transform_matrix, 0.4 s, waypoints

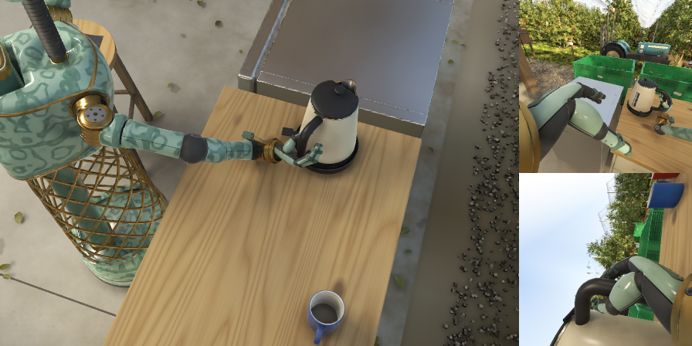R 536 -420 173, 72 -8 69, -4 -100 -6, 31, tips 10 16 104, 19 59 106, 7 60 106. L 389 39 351, -4 -74 -67, -100 7 -1, 81, tips 13 10 103, 18 -89 104, 3 -89 105. Camera 104 -1013 1300, 21 44 -87, 90 -44 0
right matrix: -0.692 -0.045 0.721 0.536 -0.015 -0.997 -0.076 -0.420 0.722 -0.064 0.689 0.173; gripper: 0.031; thumb: 0.010 0.016 0.104; index: 0.019 0.059 0.106; middle: 0.007 0.060 0.106
left matrix: -0.052 -0.998 -0.043 0.389 -0.666 0.067 -0.743 0.039 0.745 -0.011 -0.668 0.351; gripper: 0.081; thumb: 0.013 0.010 0.103; index: 0.018 -0.089 0.104; middle: 0.003 -0.089 0.105

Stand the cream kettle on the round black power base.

right matrix: -0.692 -0.044 0.721 0.534 -0.016 -0.997 -0.077 -0.418 0.722 -0.065 0.689 0.174; gripper: 0.058; thumb: 0.015 -0.002 0.104; index: 0.018 0.072 0.106; middle: 0.004 0.072 0.106
left matrix: -0.050 -0.998 -0.041 0.390 -0.664 0.065 -0.745 0.043 0.746 -0.010 -0.666 0.350
